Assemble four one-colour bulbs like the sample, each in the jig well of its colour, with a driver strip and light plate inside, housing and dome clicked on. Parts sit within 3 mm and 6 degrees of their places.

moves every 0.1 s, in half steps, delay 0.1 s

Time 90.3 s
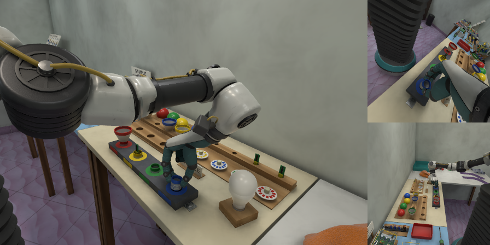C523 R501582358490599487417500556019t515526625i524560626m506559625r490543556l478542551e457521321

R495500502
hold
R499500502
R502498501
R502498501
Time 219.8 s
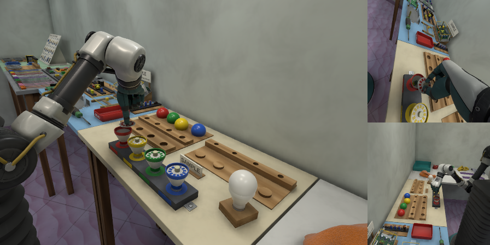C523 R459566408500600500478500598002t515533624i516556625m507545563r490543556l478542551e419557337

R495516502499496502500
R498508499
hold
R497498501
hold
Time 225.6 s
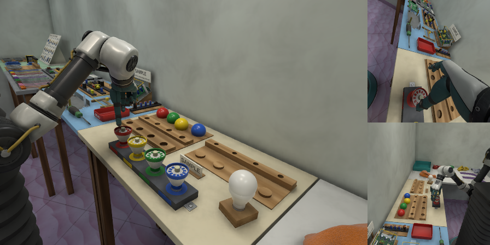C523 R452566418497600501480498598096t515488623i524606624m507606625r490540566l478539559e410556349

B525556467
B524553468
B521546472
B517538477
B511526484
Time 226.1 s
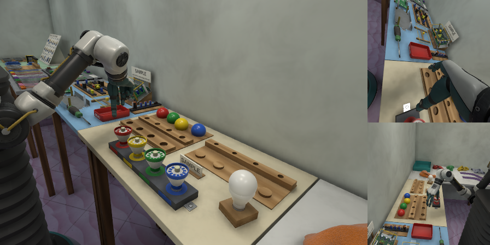C523 R445566435497600501491499600096t515488623i524606624m507606625r490540566l478539559e397557369

B506514492
hold
hold
hold
hold
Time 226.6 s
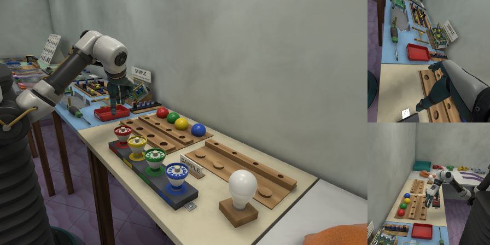C523 R445566437497600502493498600096t515488623i524606624m507606625r490540566l478539559e393557375

hold
hold
hold
hold
R500496500t500503501i500499500m500498500
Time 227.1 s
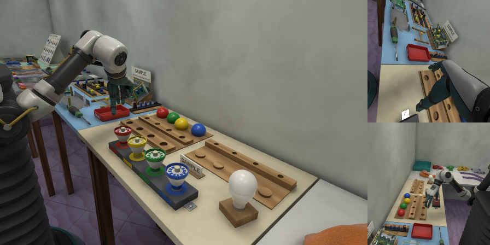C523 R444566438497600501493498600096t515488623i524606624m507606625r490540566l478539559e393556376

R501494507500502500500t500510501i500488501m500488500
R508490517t500509501i500491501
R519492530500506500500t500506500i500494500m500494500
R532498542499510497500t500501500
R545506557499512497500t500506501i500497500m500497500r500500499l501500500
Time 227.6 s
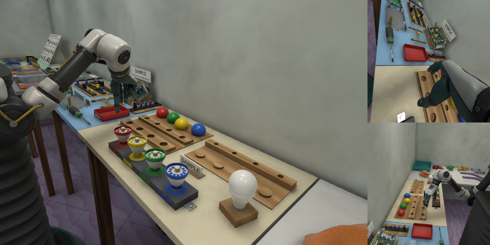C523 R448565442497600502496498600083t515497624i524595625m507595625r490540566l478539559e394555379

R555510570499514497500t500502500i500499500m500499500r500500501
R562514577499516497500t500505500i500498500m500498500r500501500
R564518583499518497500t500500499i500499500m500500501r500500501
R567518586501518498500t500499500
R567518586501518498500
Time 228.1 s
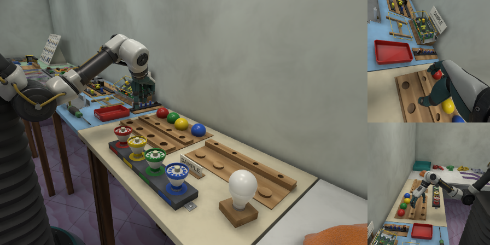C523 R463569459498600500509500600076t515502624i524593625m506593626r490540566l479539559e401549393

R565518581500518496500m500500499
R560518577500516496500
R550516565500514496500
R541514551501512498500
R527514534501510498500
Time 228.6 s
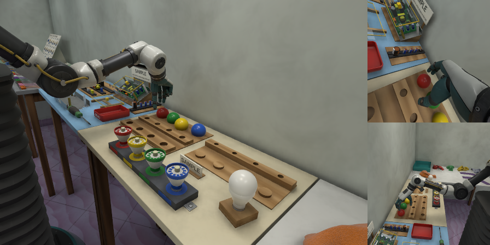C523 R478574478499600500522501598078t515500624i524593625m506593625r490540566l479539559e411536407

R514514519
R503510508
R501504503
hold
hold
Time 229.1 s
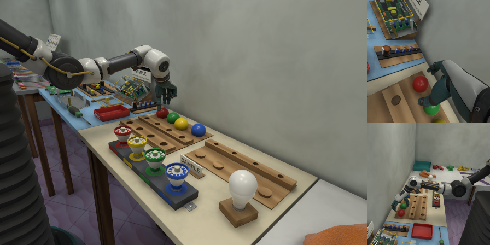C523 R481577482500600500525500597078t515500624i524593625m506593625r490540566l479539559e414531410

hold
R497514507t500505500i500495500m500494500
R496528514
R496536514i500495500m500495500
R497530507t500504500i500495500m500495500
R497524501t500504500i500495500m500495500
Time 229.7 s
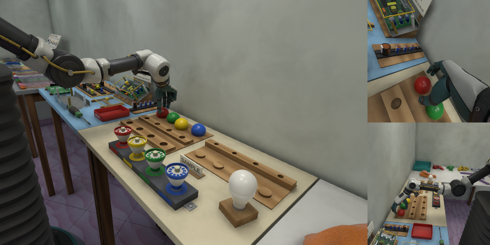C523 R481583483500600500525500597068t515504624i523588625m506588625r490540566l479539559e415529411

R496514498t500504500i500495500m500495500
R498506499t500504500i500495500m500495500
Rt500504500i500495500m500495500
Rt500504500i500495500m500496500
Rt500504500i500495500m500496500
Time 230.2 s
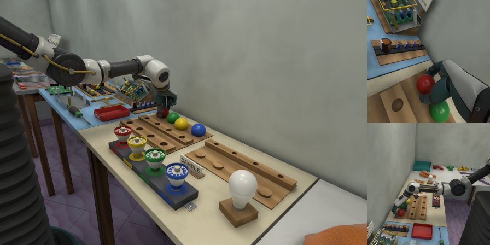C523 R481587484500600500525500597054t515510624i523580625m506580625r490540566l479539559e415529411

Rt500499500i500501500m500496500
R496494498t501506500i500498500m500498500
R496486498t501521497i499491498m500493498r500500497l500500498
R495474496t502534493i499484497m499487496
R490464483500496500500t503536491i498482496m499484495r500500497l500500497
R485460461500490500500t503536491i498480496m500481495r500500497
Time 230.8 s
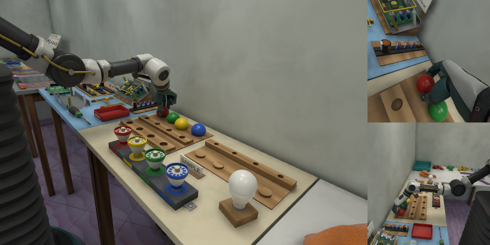C523 R481585483500600500525500597048t515514624i524577625m506577625r490540564l479539558e415529411

R479462434500484500500i498479496r500500497l501501498
R471464411500480500500r500500497l501501498
R466468398500476500500t503537490i498481496r500500497l500501498
R464470393500474500500
R463472390499474502500r500501497l500500498
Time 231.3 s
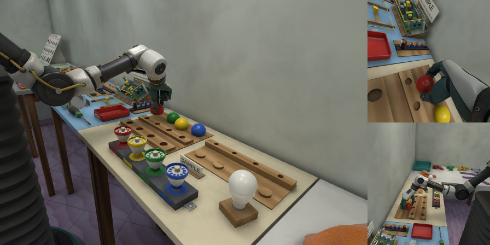C523 R476576467500600501512499599046t515514624i524575625m507575625r490540560l479541554e411541399

R463472390499474502500
R463472390499474502500l500501498
R463472390497474501500
R464472388497474501500m499483494r499501499
R465472391499474502500
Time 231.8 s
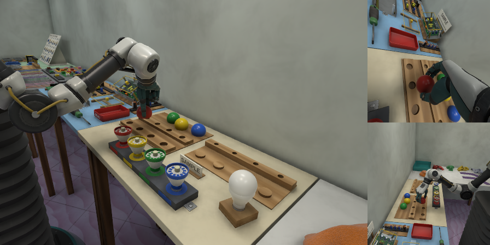C523 R467570439501600500490500600045t514514624i524575625m507575625r490541557l478542552e411550374

R466472393501476503500
R466474398499476502500r500502499
R469480410499480502500
R474488430499484502500
R482502455501490503500
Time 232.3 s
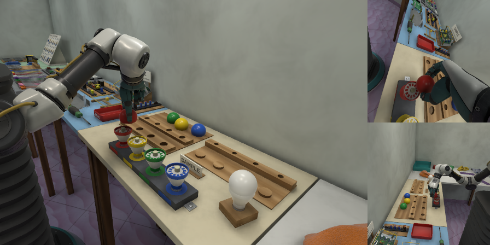C523 R459564414501600500470500596045t514514624i523575625m506575625r490543556l478542551e418543338

R492514479502494501500
R498514495
hold
R499500502
hold
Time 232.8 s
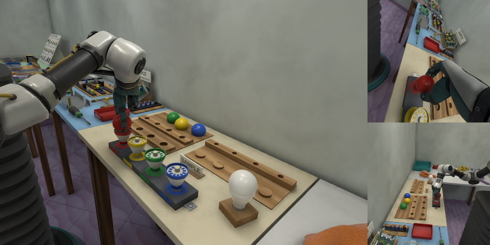C523 R457566408500600501466499594045t514514624i523575625m506575625r490543556l478542551e419537326

hold
R498504505497500501500
R498510510
R498512510
R498510505
R497510501
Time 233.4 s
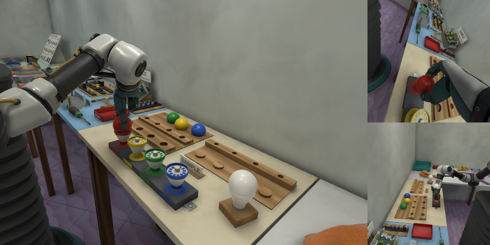C523 R457568409500600500466500594045t514514624i523575625m506575625r490543556l478542551e417540330

R498512499
R498514499
R497520501
R498526499
R500530500
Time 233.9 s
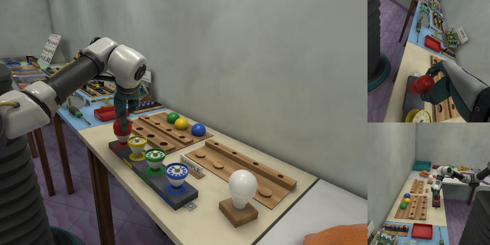C523 R457571409500600500465500594045t514514624i523575625m506574625r490543556l478542551e416542331

R501532498
R501532498
R499532497
R499528497
R499514497
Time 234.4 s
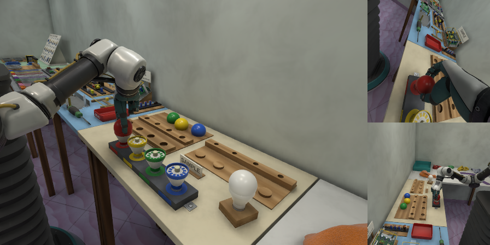C523 R457571409501600500465500594046t514512624i523574625m506573624r490543556l478542551e416542332

R498498499
R498488499
R498482499
R497482501
R497486501
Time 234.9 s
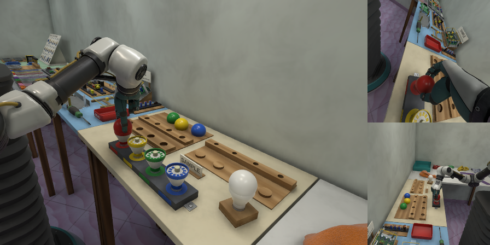C523 R457570409500600500466500594045t514514625i523575625m506574625r490543556l478542551e417541330

hold
hold
hold
R497504501t503528494i499486497m500487496
R497512501t501510499i500495499m500496499
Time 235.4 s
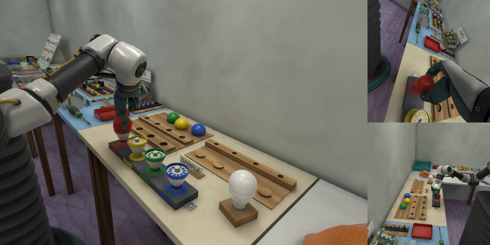C523 R457569409500600500466500594045t514514625i523575625m506574625r490543556l478542551e417540330

Rt500499500i500501500m500501500
Rt500497500i499503500m500503500
R498494499t500496500i499505500m500504500
R500488500t500487499i500516500m500517500r500498504l501498502
R499478502500502500500i500516500m500517500l501498503
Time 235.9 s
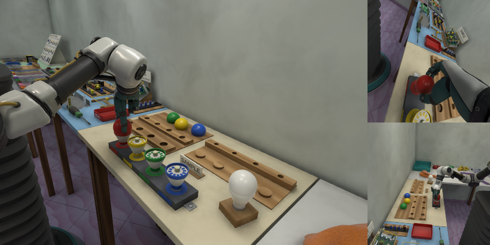C523 R457570409500600500466500594056t514508625i523580625m506579625r490543556l478542551e417541330

R501466507500506500500t501493500i500510500m500511500r500498507l500498506
R511460524500512500500t501499500r500500504
R526462546500518500500r500500502
R541480570500522500500t500501500r500500502l501500502
R554498587500526500500t500501500r500499503
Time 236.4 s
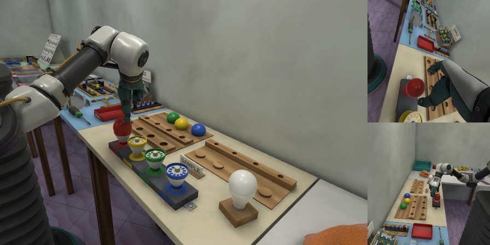C523 R460563414500600500475500597079t515499624i523594626m506593625r490541563l478539558e419542335

R558512597498530499500r500500502l501500502
R558518597499530497500r500500502l500500501
R559522600499532497500
R559524595501532498500
R559524595501532498500
